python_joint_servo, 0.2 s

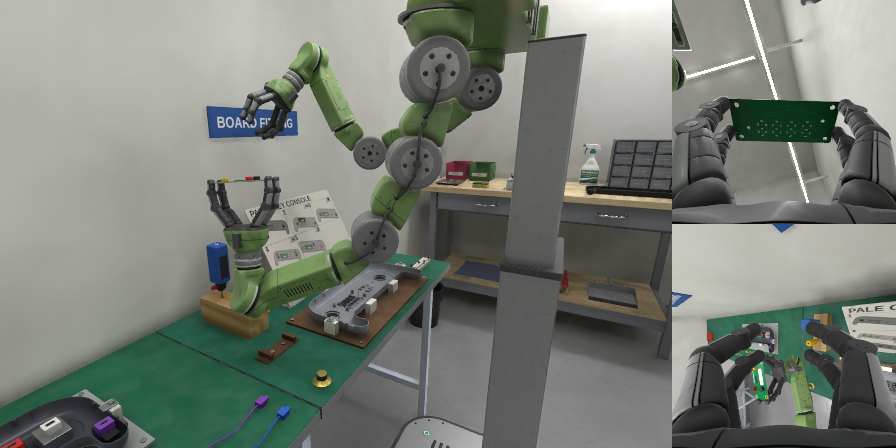R joints -26 52 5 98 142 148 -99, 587 154 533, 38 59 -72, 1 -78 -63, 49, tips 18 -33 147, 18 32 147, -18 32 147, -18 -32 147. L joints 30 11 3 56 -63 139 -43, 439 357 407, 11 -13 99, 96 28 -7, 119, tips 18 68 147, 18 -67 147, -18 -67 147, -18 68 147. Torso joints 795. Base. Camera -146 925 519, 51 -82 -25, -85 -52 -1
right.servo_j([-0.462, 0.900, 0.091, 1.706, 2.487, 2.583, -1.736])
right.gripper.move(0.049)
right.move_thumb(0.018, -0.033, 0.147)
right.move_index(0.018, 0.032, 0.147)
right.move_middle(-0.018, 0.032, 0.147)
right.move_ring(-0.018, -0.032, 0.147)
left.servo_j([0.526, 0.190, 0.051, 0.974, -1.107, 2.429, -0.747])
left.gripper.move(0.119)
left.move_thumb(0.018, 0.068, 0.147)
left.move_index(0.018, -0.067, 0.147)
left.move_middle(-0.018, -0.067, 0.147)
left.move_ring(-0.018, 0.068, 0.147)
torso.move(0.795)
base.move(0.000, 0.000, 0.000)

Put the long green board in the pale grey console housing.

right.servo_j([-0.572, 0.981, 0.073, 1.579, 2.485, 2.564, -1.712])
right.move_index(0.018, 0.033, 0.147)
right.move_middle(-0.018, 0.033, 0.147)
right.move_ring(-0.018, -0.033, 0.147)
left.servo_j([0.613, 0.296, 0.025, 0.971, -1.388, 2.537, -0.756])
left.gripper.move(0.104)
left.move_thumb(0.018, 0.057, 0.150)
left.move_index(0.018, -0.048, 0.151)
left.move_middle(-0.018, -0.048, 0.151)
left.move_ring(-0.018, 0.048, 0.150)
